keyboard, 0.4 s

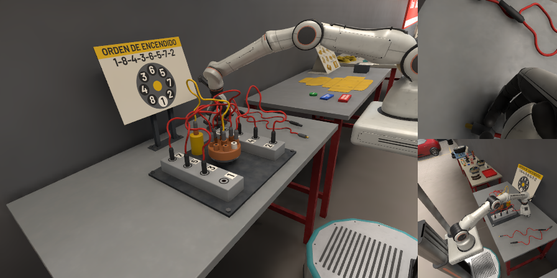R -24 493 1183, -47 87 -17, 72 49 50, 1, tips 23 50 155, 26 80 158, 9 64 89, -15 60 79, -31 60 72. Base. Camera 1328, -3 43 90, 100 7 0

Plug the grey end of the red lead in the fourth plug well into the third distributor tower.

> d13 r1 w7 i10 e1 l4 x1 thumb -2 -13 9 index -3 11 10 middle 0 1 -3 ring 0 2 -3 little -1 2 -3
